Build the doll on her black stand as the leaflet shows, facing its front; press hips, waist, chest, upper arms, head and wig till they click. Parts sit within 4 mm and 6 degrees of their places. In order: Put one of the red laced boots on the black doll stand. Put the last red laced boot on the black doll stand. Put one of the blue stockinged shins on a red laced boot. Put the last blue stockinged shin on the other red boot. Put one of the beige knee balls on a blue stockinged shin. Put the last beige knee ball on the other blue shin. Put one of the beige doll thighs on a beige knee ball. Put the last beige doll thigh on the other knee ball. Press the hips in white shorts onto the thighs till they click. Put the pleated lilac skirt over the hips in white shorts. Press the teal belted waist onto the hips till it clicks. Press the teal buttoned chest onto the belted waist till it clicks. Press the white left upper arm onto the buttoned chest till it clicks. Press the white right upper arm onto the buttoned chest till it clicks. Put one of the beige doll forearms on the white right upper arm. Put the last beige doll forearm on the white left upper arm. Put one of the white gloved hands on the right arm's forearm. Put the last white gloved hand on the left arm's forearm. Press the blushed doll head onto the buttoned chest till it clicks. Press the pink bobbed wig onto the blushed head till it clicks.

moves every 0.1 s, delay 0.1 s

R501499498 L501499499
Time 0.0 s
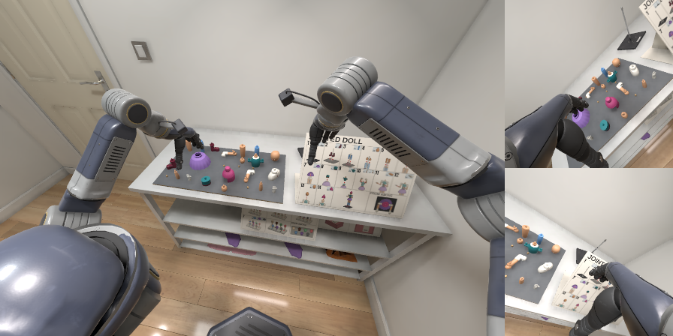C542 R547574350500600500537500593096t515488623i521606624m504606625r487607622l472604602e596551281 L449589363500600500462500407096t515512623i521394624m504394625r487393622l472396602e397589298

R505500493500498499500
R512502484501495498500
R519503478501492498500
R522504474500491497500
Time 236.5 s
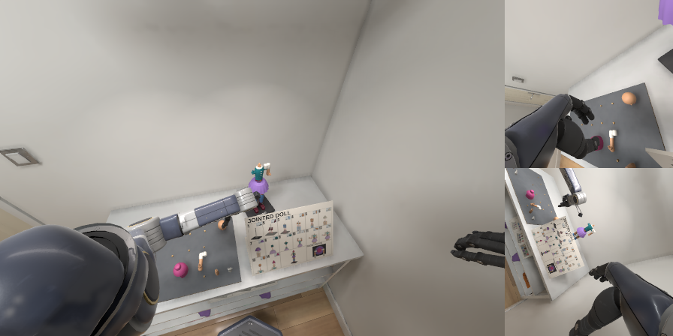C542 R614588270527594521439500579096t515488623i521606624m504606625r487607622l472604602e612596191 L464667341480594473574496433030t515476625i523430625m506431625r490459566l479461559e425616301

L474523480500482501500
L474524480500481501500
L475525481500481500500e496510478
L476526482500481500500e497508480
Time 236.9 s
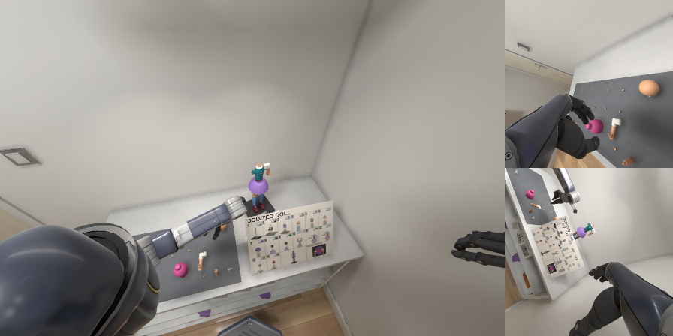C542 R614588270527594521439500579096t515488623i521606624m504606625r487607622l472604602e612596191 L453678333488594468590497457030t515476625i523430625m506431625r490459566l479461559e422622290

L477527483500481500500
L479529483500481500500
L480531484500482500500
L481532486500482500500
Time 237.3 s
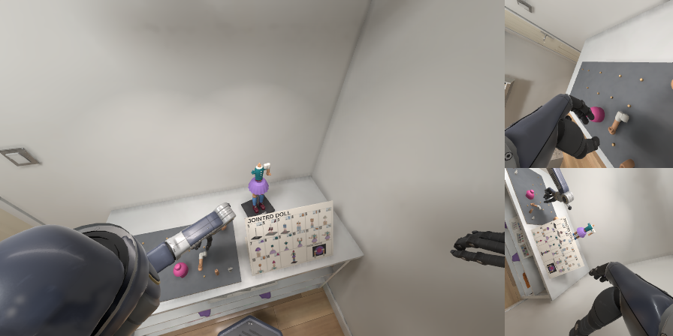C542 R614588270527594521439500579096t515488623i521606624m504606625r487607622l472604602e613596191 L444691326498594466599496485030t515476625i523430625m506431625r490459566l479461559e423626280

L484533487500482500500
L487532490500483500500e508505498
L490530493500485500500e507503504
L494525496500489500500e508502506
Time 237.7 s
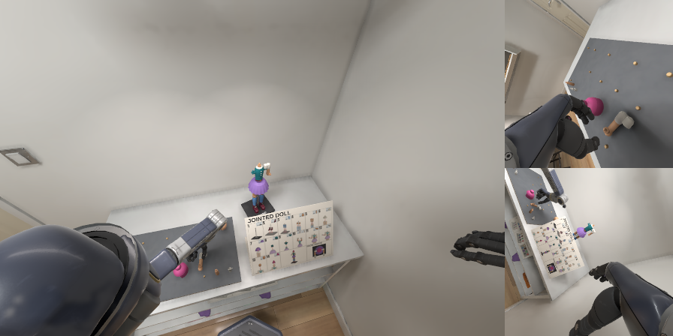C542 R614588270527594521439500579096t515488623i521606624m504606625r487607622l472604602e613596191 L438705322507594466599496511030t515476625i523430625m506431625r490459566l479461559e426628278

L497520497500492500500e508501506
L499511498501495500500
hold
hold
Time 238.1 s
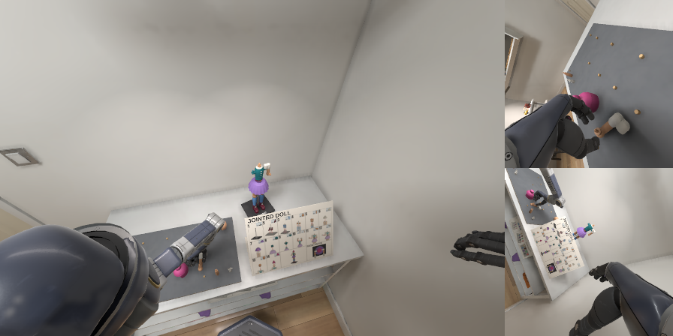C542 R614588270527594521439500579096t515488623i521606624m504606625r487607622l472604602e612596191 L438711321510594467598496519030t515476625i523430625m506431625r490459566l479461559e428629279

hold
hold
L499508500
L499516500
L499519500
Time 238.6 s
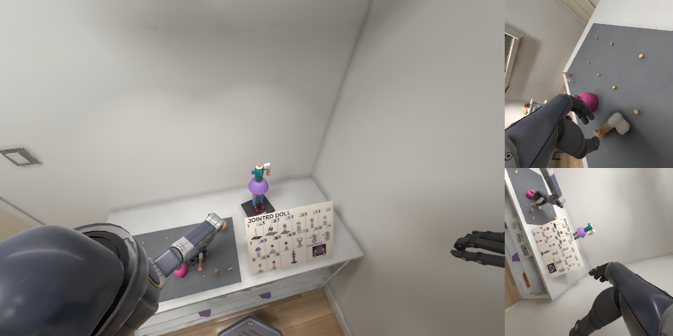C542 R614588270527594521439500579096t515488623i521606624m504606625r487607622l472604602e613596191 L438714321510594467598496519030t515476625i523430625m506431625r490459566l479461559e430629281

L499517500
L499512499
L499507499
hold
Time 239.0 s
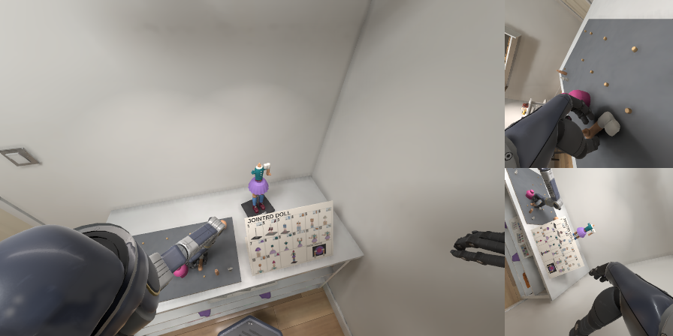C542 R614588270527594521439500579096t515488623i521606624m504606625r487607622l472604602e612596191 L438720321510594467598497519030t515476625i523430625m506431625r490459566l479461559e432629283

hold
Lt500494500i501504500m500504500
Lm500505500
Lt500494500i500505500m500505500
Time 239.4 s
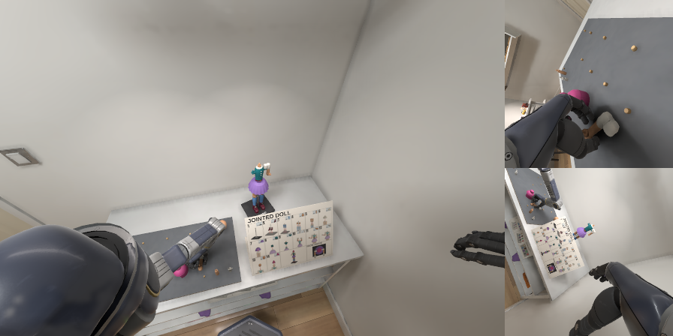C542 R614588270527594521439500579096t515488623i521606624m504606625r487607622l472604602e612596191 L438720321509594467598497519026t515474625i524432625m506433625r490459566l479461559e432629284

Lt500495500i500505500m500505500
Lt500495500i500505500m500505500
Lt500495500i500505500m500505500
Lt501500500i500506500m500502500
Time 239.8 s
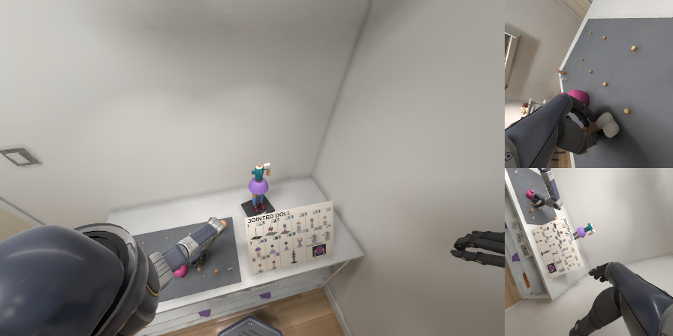C542 R614588270527594521439500579096t515488623i521606624m504606625r487607622l472604602e612596191 L438720321509594467598497519015t515468625i524437626m506438626r490459566l479461559e432629284

Li500506500m500500499
Lt500498499i500502499m500501499
Lt500490498i499502499m500504499r500500499
Lt501485496i499504498m500506498r500500497l500500498
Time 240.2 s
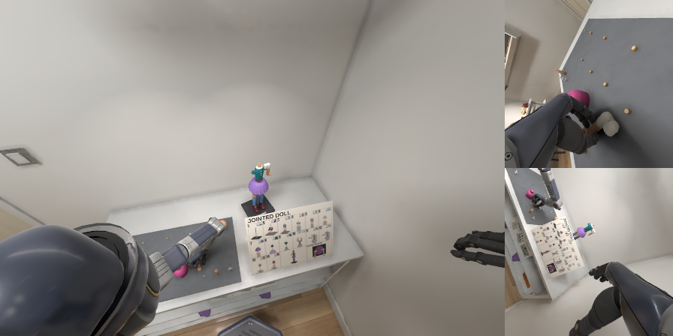C542 R614588270527594521439500579096t515488623i521606624m504606625r487607622l472604602e613596191 L438720321509594467598497519014t515469625i524440626m506439625r490459566l479461559e432629284

Lt502483495i499507498m500507498
L500500499m500507497r500500497l501500497
L500495499m499508497r500500497
L500489499l501499498
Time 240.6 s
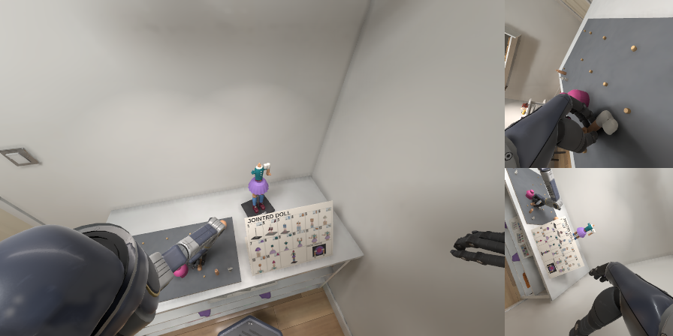C542 R614588270527594521439500579096t515488623i521606624m504606625r487607622l472604602e612596191 L438720321510594467598496519011t515466624i524440626m507440625r490460563l479461557e432629283

L499484499t501490497i499506498m499506498r500500497l500500498
L499482499m500505498l500500498e492499495
L499487499r500499497l500500498
Lt500489497r500499497l500499498
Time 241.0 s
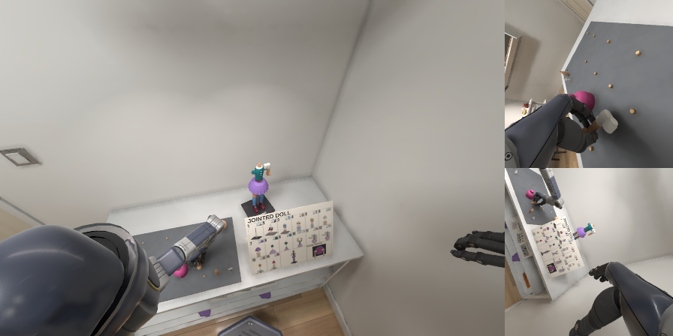C542 R614588270527594521439500579096t515488623i521606624m504606625r487607622l472604602e613596191 L438713321510594467598496519011t515466625i524440626m506440625r490460560l479460554e429629280

hold
hold
Lr500499499l500499499
hold
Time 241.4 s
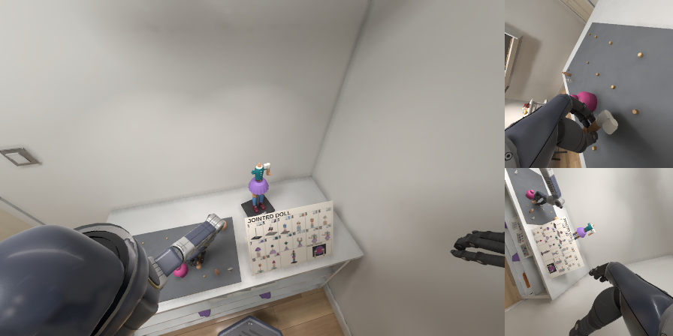C542 R614588270527594521439500579096t515488623i521606624m504606625r487607622l472604602e613596191 L438713321510594467598496519011t515466625i524440626m506440625r490458557l478459552e429629280

L500500500
Li499505498r499499499l500499499
hold
L499500499
hold
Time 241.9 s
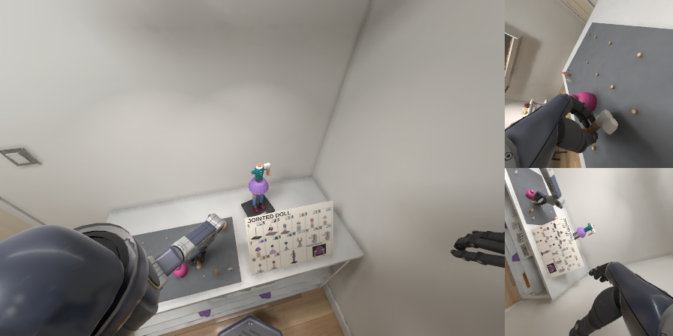C542 R614588270527594521439500579096t515488623i521606624m504606625r487607622l472604602e613596191 L438713321510594467598496519011t515466625i524440625m506440625r490457556l478458551e429629281

hold
Le507504497
L500500500e513507492
Le517509489
